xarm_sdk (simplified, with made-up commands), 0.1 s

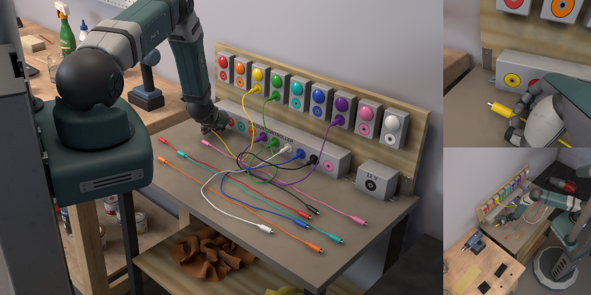R 490 482 866, -10 51 -85, 98 18 0, 0, tips 18 37 106, 20 53 107, 7 44 69. Base. Camera -62 -852 1656, 35 79 -51, 91 -41 -1
arm.set_servo_cartesian([490.3, 481.5, 866.0, 180.0, -31.3, 100.6])
arm.set_gripper_position(0)
arm.move_thumb(17.8, 36.6, 105.6)
arm.move_index(19.9, 53.1, 107.1)
arm.move_middle(6.6, 43.8, 68.8)
base.move(0.0, 0.0, 0.0)

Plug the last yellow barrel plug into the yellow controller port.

arm.set_servo_cartesian([486.3, 480.2, 884.8, 180.1, -31.2, 101.0])
arm.set_gripper_position(3)
arm.move_thumb(18.3, 40.7, 103.9)
arm.move_index(19.6, 49.0, 105.8)
arm.move_middle(6.6, 43.8, 65.8)
